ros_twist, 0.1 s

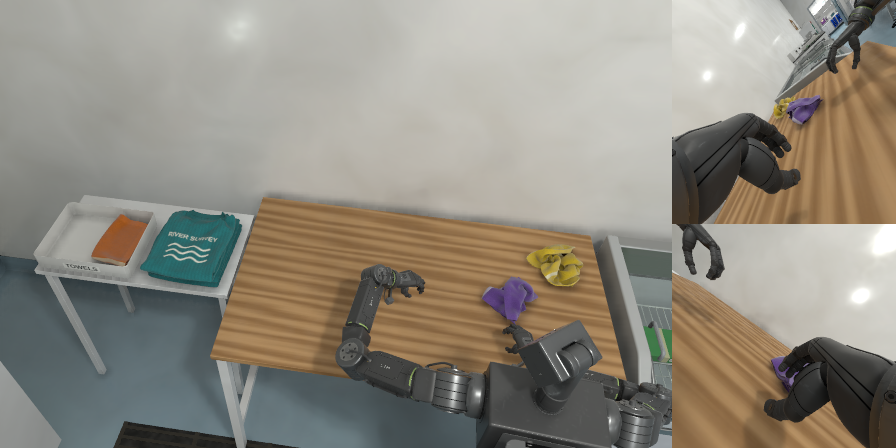R 460 -3 90, 42 32 -85, 84 21 49, 40, tips 13 13 104, 18 65 105, 3 65 106, -11 66 102, -23 67 92. L 544 318 142, 18 -29 -94, -47 81 -34, 24, tips 12 -21 104, 18 -58 105, 3 -58 105, -11 -58 102, -23 -60 92. Base. Camera -635 396 1651, 68 12 -72, 20 -98 3

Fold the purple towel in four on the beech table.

right_twist: {linear: {x: 0.046, y: -0.145, z: -0.010}, angular: {x: -0.10, y: -0.26, z: -0.07}}
right_gripper: {position: 0.040}
right_thumb: {thumb_x: 0.000, thumb_y: 0.000, thumb_z: 0.000}
right_index: {index_x: 0.000, index_y: 0.000, index_z: 0.000}
right_middle: {middle_x: 0.000, middle_y: 0.000, middle_z: 0.000}
right_ring: {ring_x: 0.000, ring_y: 0.000, ring_z: 0.000}
right_little: {little_x: 0.000, little_y: 0.000, little_z: 0.000}
left_twist: {linear: {x: 0.000, y: 0.000, z: 0.000}, angular: {x: 0.00, y: 0.00, z: 0.00}}
left_gripper: {position: 0.024}
left_thumb: {thumb_x: 0.000, thumb_y: 0.000, thumb_z: 0.000}
left_index: {index_x: 0.000, index_y: 0.000, index_z: 0.000}
left_middle: {middle_x: 0.000, middle_y: 0.000, middle_z: 0.000}
left_ring: {ring_x: 0.000, ring_y: 0.000, ring_z: 0.000}
left_little: {little_x: 0.000, little_y: 0.000, little_z: 0.000}
cmd_vel: {linear: {x: 0.000, y: 0.000}, angular: {z: 0.00}}
